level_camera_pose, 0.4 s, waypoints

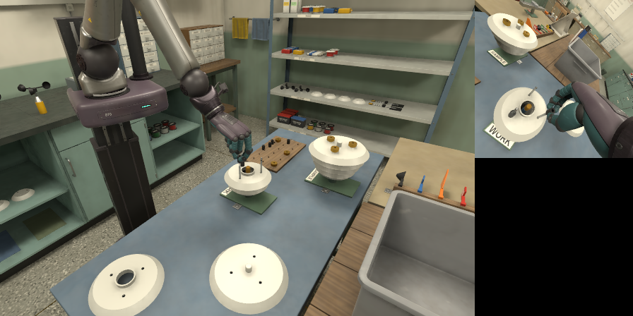R -6 395 670, 3 100 -1, 88 -3 -47, 5, tips 14 37 124, 24 56 125, 6 57 125, -10 43 56, -22 42 51. Base. Camera 577, -1 51 86, 100 3 0
R499599418503600499588497453005t500500500i500500500m500500500r500500500l500500500 B500500500

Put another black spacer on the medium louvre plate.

R498602417503600499588497453000t502508498i499495498m500495498r500499500l501500500 B500501500
